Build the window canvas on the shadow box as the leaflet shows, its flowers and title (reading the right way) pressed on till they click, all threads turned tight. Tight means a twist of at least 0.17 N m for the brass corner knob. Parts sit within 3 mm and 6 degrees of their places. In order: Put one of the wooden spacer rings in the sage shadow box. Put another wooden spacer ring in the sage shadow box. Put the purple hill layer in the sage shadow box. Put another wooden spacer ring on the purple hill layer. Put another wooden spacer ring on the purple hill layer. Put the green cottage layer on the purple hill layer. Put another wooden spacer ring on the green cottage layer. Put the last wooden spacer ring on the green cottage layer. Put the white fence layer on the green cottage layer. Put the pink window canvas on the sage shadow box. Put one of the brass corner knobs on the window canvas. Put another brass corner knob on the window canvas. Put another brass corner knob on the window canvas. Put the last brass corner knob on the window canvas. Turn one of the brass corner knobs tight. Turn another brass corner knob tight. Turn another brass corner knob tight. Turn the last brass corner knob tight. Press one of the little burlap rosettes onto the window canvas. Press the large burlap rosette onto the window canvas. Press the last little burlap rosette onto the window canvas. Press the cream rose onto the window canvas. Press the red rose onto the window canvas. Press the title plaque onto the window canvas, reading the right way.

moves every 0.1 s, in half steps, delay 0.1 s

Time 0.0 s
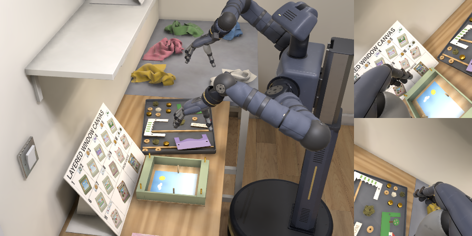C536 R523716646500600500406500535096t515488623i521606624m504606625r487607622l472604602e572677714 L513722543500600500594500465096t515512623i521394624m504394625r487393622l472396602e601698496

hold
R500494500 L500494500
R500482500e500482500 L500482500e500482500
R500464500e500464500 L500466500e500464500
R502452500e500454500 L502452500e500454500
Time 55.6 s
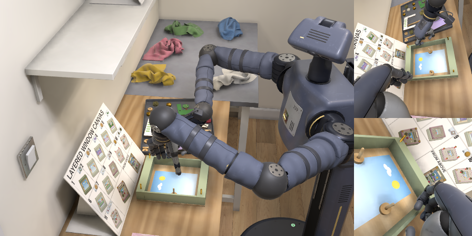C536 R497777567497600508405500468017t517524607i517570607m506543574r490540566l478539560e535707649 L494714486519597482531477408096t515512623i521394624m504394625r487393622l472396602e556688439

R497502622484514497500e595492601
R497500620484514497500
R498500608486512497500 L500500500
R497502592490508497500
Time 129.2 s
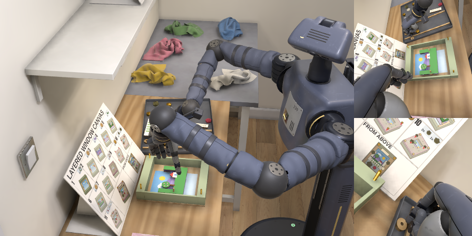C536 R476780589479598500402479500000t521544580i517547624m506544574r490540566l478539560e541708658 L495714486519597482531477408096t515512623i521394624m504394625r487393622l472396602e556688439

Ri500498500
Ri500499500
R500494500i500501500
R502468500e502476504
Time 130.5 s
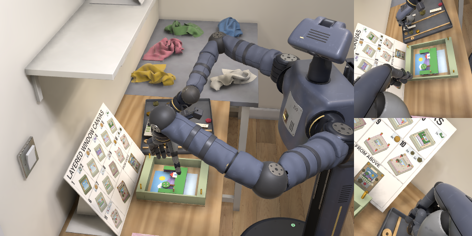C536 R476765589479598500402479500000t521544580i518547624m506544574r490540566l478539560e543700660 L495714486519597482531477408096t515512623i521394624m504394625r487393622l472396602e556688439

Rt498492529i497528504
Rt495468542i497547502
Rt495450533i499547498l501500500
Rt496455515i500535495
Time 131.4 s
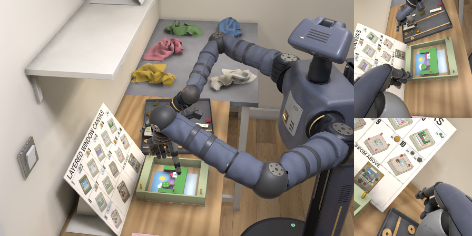C536 R476765589479598500402479500071t515489623i515606624m506544574r490540566l479539560e543700660 L495714486519597482531477408096t515512623i521394624m504394625r487393622l472396602e556688439

R498506500500500496500t500513500i500488501
R496532500501500490500t500510497i500487495
R494562500501500484500t500510491i500489490e483512481
R494580502499500480500t500513483i501487483e480516476
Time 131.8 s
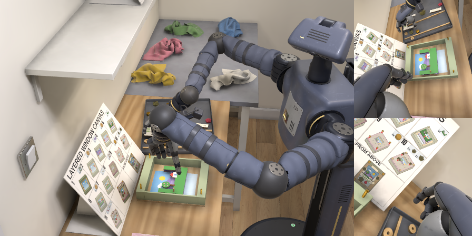C536 R475768589483599500401483500049t516503624i515591625m506544574r490540566l479539560e542701659 L495714486519597482531477408096t515512623i521394624m504394625r487393622l472396602e556688439

R492580501499500480500i501489487
R496566502501500482500t500511491i501490493
R498546500501500488500t500502499i500500501
R500524500t501512497i501491497m500500498r500501498l500501498
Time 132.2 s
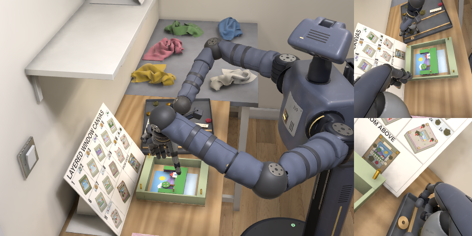C536 R474784590497600500400497500028t516517607i516575608m506544574r490540566l479539560e538705655 L494714486519597482531477408096t515512623i521394624m504394625r487393622l472396602e556688439

Rt501503499i501497499m500499500r500501500l500501500
R500500500m500500501
Rt500505498i501492497m500500499r500500499l501500499
Rt500499500i500501500m500500501r500499500l501500500
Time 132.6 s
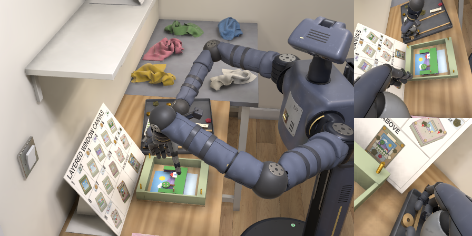C536 R474787590499600500400499500019t517523606i517570607m506543574r490541566l478540559e538706654 L495714486519597482531477408096t515512623i521394624m504394625r487393622l472396602e556688439

Rt500499501
Rt500497501i499505502m500500501
hold
hold
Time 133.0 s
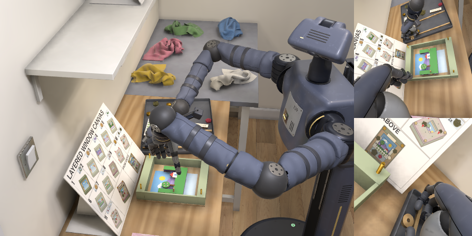C536 R474787590499600500400499500019t517523606i517571608m506544574r490540566l479539559e538706654 L495714486519597482531477408096t515512623i521394624m504394625r487393622l472396602e556688439

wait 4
R500506500500500498500
R500512500
R500516500
R500516500
R500514500
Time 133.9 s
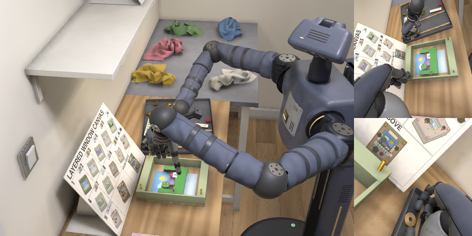C536 R474789590500600500400500500019t517523606i517571608m506544574r490540566l479539559e537707653 L495714486519597482531477408096t515512623i521394624m504394625r487393622l472396602e556688439

R502510500
R502506500
R500502500
hold
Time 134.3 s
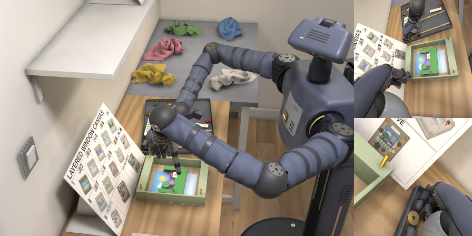C536 R475792590500600500400500500019t517523606i517571608m506544574r490540566l479539559e537709653 L495714486519597482531477408096t515512623i521394624m504394625r487393622l472396602e556688439

hold
Rt501504500i501496500
Rt501505500i501495500
Ri501495500
Ri500495500
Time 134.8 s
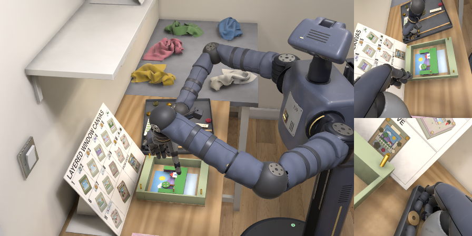C536 R474792590500600500400500500015t517526606i518568608m506544574r490540566l479539559e537709653 L495714486519597482531477408096t515512623i521394624m504394625r487393622l472396602e556688439

Rt500501500i500495500
Rt500499500i499500500
Ri500499499m500500499r500501499
Rt500501499i501498499m500500497r500500497l500500497
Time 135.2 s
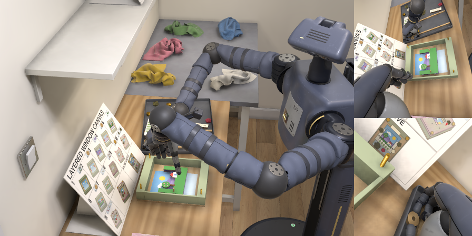C536 R474792590500600500400500500012t518527606i517564608m506543574r490540566l479539559e537709653 L495714486519597482531477408096t515512623i521394624m504394625r487393622l472396602e556688439

Rt500503499i501496499
Rm500500497r500500497
Ri500497499m500500497r500500497l500500498
Rt500503499i500496499m500500497l500501498
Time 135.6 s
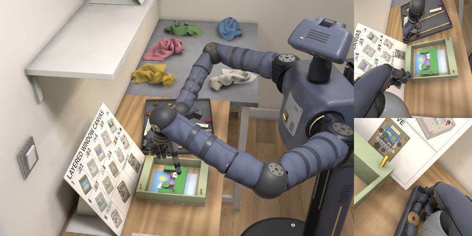C536 R474792590500600500400500500010t518528606i518563608m506544571r490540562l479540556e537709653 L495714486519597482531477408096t515512623i521394624m504394625r487393622l472396602e556688439

Rm500500497r500501498l500501498
R500498500t500502499
R500490500
R500476500m500501499r500501499
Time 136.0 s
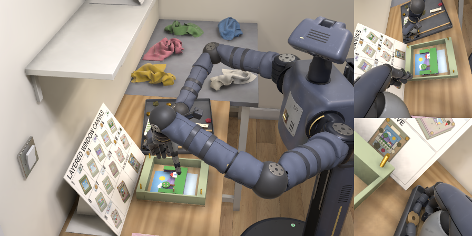C536 R475791590500600500400500500009t518529606i518563608m506544567r490541560l478541554e537708653 L495714486519597482531477408096t515512623i521394624m504394625r487393622l472396602e556688439

R500460500
R502448498e503470508 Le498500500
R511442485t499500499i500497498e500468502
R522448470m500499501e498472496
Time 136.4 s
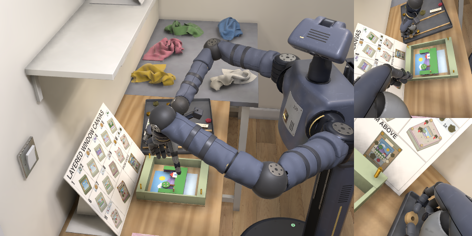C536 R475782589500600500400500500010t518529606i518563608m506545566r490542559l478541554e538705654 L495714486519597482531477408096t515512623i521394624m504394625r487393622l472396602e556688439

R538468445r500500501e484488477
R550486425500502498500e475498464
R563500408e464506445
R568502401e461508433
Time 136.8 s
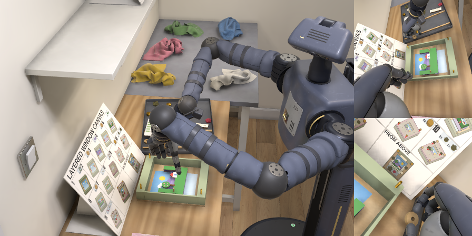C536 R484776577501600500400501501010t518528606i518563608m506544567r490541560l478541554e535701650 L495714486519597482531477408096t515512623i521394624m504394625r487393622l472396602e556688439

R565500405e463508429
R558500418500502500500e469510434
R540506443e478508446
R525514466
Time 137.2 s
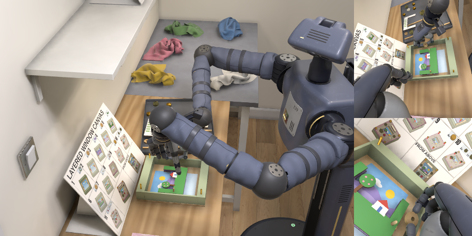C536 R496777557500600500400500502010t518528606i518563607m506544567r490541560l478541554e527703636 L495714486519597482531477408096t515512623i521394624m504394625r487393622l472396602e556688439

R509512487l501500501
R502506496m500500501
R500500500
hold
R500500500500500498500
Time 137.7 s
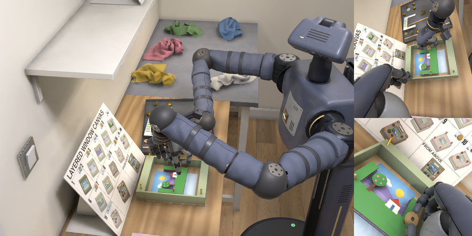C536 R498779555501600500400501502010t518528606i518563607m506543568r490542560l479541555e525705631 L495714486519597482531477408096t515512623i521394624m504394625r487393622l472396602e556688439

R496502502501500488500
R494506502502500478500
R494506502501500484500
R498508500
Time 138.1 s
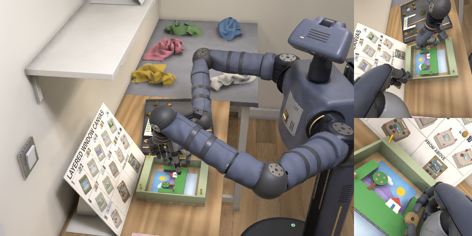C536 R498779555509600501400509502010t518528606i518563607m506543568r490542560l479541555e526704631 L495714486519597482531477408096t515512623i521394624m504394625r487393622l472396602e556688439

R502508500
R502508500
hold
hold
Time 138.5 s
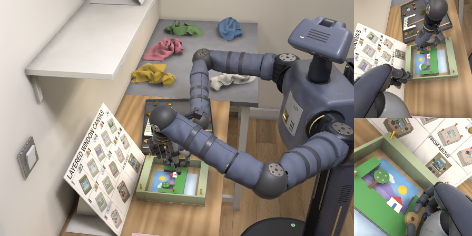C536 R498781555511599501401511502010t518528606i518563607m506543568r490542560l479541555e525705631 L495714486519597482531477408096t515512623i521394624m504394625r487393622l472396602e556688439

hold
R500508500
R500514500
R500514500
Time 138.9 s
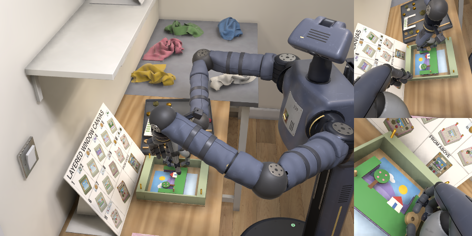C536 R498782555511599501401511502010t518528606i518563607m506543568r490542560l479541555e525706631 L495714486519597482531477408096t515512623i521394624m504394625r487393622l472396602e556688439

R500508500
R500504500
hold
hold
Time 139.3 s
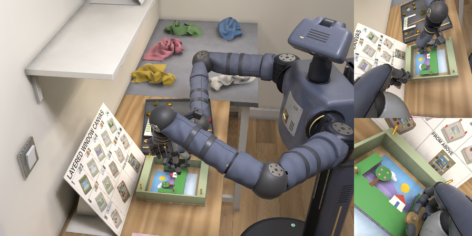C536 R498784555511599501401511502010t518528606i518563607m506543568r490542560l479541555e525707631 L495714486519597482531477408096t515512623i521394624m504394625r487393622l472396602e556688439

hold
Ri500499500
Rt500499500i500501500
Rt500497500i500502500
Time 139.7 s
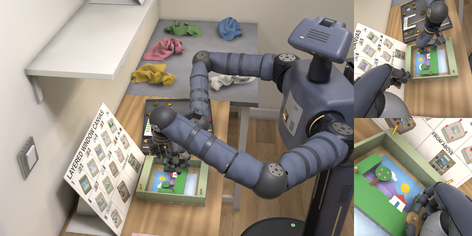C536 R498784555511599501401511502010t518528606i518563608m506543568r490542560l479541555e525707631 L495714486519597482531477408096t515512623i521394624m504394625r487393622l472396602e556688439

Rt500496500i500504500
Rt499496500i499507500m500500502r500500502l500499501
Rm500500504r500499503l500500502
Rm500500504r500498503l500500502
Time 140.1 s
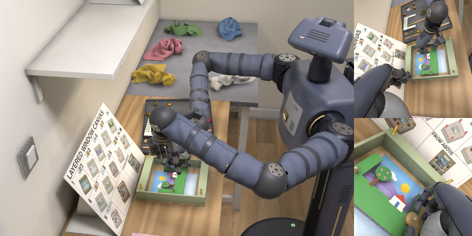C536 R498784555511599501401511502017t517524606i517569608m506543569r490541561l479540555e525707631 L495714486519597482531477408096t515512623i521394624m504394625r487393622l472396602e556688439

R500498500m500500504r500499503l500500502
R500488500
R500476500r500500502l500500502
R500456502l500500501e500468502
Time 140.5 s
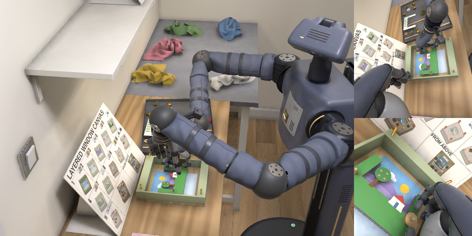C536 R498782555511599501401511502019t517523606i517571608m506543574r490540565l479540558e525707631 L495714486519597482531477408096t515512623i521394624m504394625r487393622l472396602e556688439

R500440502l500499501
R502430500
R502436498
R500460500
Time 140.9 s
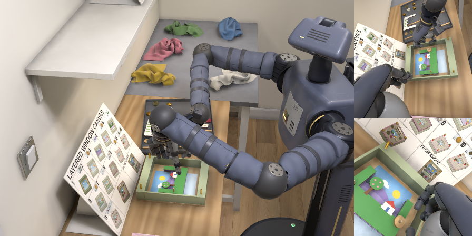C536 R498770555511599501401511502019t517523606i517571608m506543574r490540566l479539559e526700632 L495714486519597482531477408096t515512623i521394624m504394625r487393622l472396602e556688439

R500486500
hold
R500500500
hold
Rt513507503i499509504m500500506r500500501
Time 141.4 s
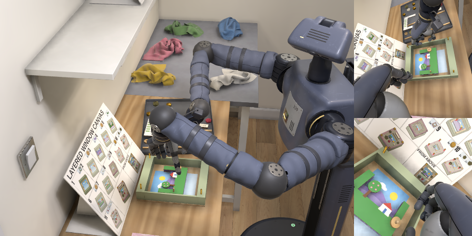C536 R498766555511599501401511502019t517523606i517571608m506543574r490540566l478539559e526697633 L495714486519597482531477408096t515512623i521394624m504394625r487393622l472396602e556688439

Rt536524501i500531509m498510531r499500516l501498505
Rt547543490i502557499m497553551r496526548l497507529
Rt536556475i506555489m498597529r492577547l487542544
Rt507558466i508539482m500597494r493598516l478576524
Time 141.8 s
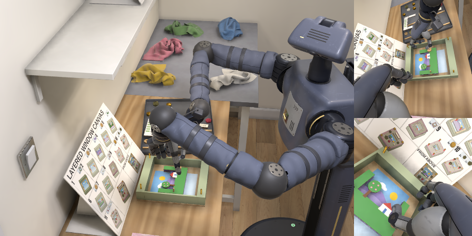C536 R498766555511599501401511502026t560553605i517616614m503572622r488549603l481541579e526697633 L495714486519597482531477408096t515512623i521394624m504394625r487393622l472396602e556688439

Rt491541473i508514490r496574487l484574496
Rt495518484i505506494m501511492r500530483l494537487
Rt496502500i499491508m500495504r500509492l499512491
Rt497485512i492463525m499454520r501481511l500496503
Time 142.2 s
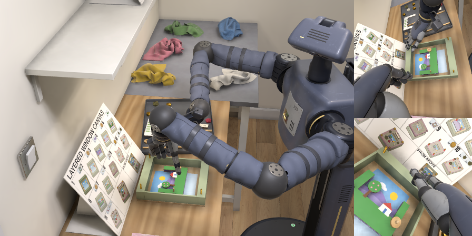C536 R498766555511599501401511502028t562602572i526641599m504648608r483639604l459616591e526697633 L495714486519597482531477408096t515512623i521394624m504394625r487393622l472396602e556688439

Rt486471516i491429528m500412500r504430513l506465514
Rt475459509i495424515m502409464r507405479l516428498
Rt468458496i499445501m503445453r506428453l517431467
Rt476472492i501475496m502484470r503471454l505460460
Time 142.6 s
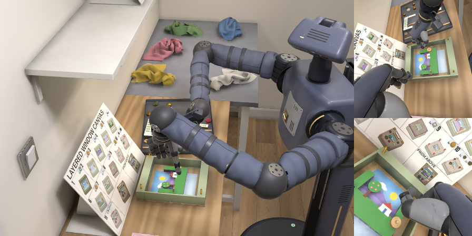C536 R498766555511599501401511502000t542568588i516563628m505550596r488552601l473561599e526697633 L495714486519597482531477408096t515512623i521394624m504394625r487393622l472396602e556688439

Rt486487494i500496499r501496479l504491474
Rt494496498i500497499m500499494r500500492l504500493
R500498502t498498499l502500495
R495494512t498498499m500500496
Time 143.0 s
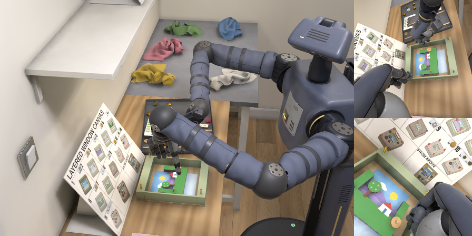C536 R498766555511599501401511502000t524547581i517550625m506543577r490540567l477538563e526697633 L495714486519597482531477408096t515512623i521394624m504394625r487393622l472396602e556688439

R490492525500500502500t498498499
R478500553500500506500
R466514580501500510500i500501500e529502562
R457522599501500512500t499500500e540506577
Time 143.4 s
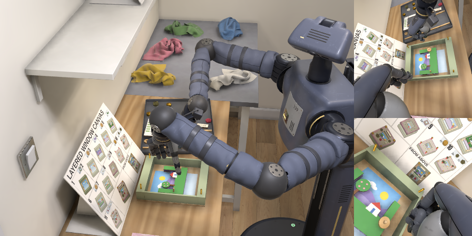C536 R494766563508600501400508502000t522544580i517547624m506544574r490540566l478538560e528697638 L495714486519597482531477408096t515512623i521394624m504394625r487393622l472396602e556688439

R454522607499500514500e548512580
R454524609499500514500i500502501e554518580
R454526611499500514500i500502501e555516570
R452524611499500514500e557514566
